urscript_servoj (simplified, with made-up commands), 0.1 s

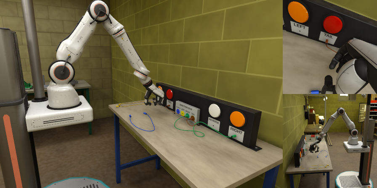R joints 0 28 120 -77 -9 98, 638 67 65, -4 27 -96, 98 -15 -9, 10, tips 24 45 155, 25 89 157, 9 62 105, -14 57 94, -30 55 84. Torso joints 526. Base. Camera 22 -972 452, 44 87 -24, 89 -45 1
servoj([0.0053, 0.4815, 2.0877, -1.3491, -0.1497, 1.7110])
rq_move(237)
set_thumb([0.024, 0.045, 0.155])
set_index([0.025, 0.089, 0.157])
set_middle([0.009, 0.062, 0.105])
set_ring([-0.014, 0.057, 0.094])
set_little([-0.030, 0.055, 0.084])
set_torso([0.526])
set_base([0.000, 0.000, 0.0000])

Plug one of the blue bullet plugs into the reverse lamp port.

servoj([0.0627, 0.4838, 2.1016, -1.3903, -0.2982, 1.6536])
rq_move(236)
set_little([-0.029, 0.055, 0.084])
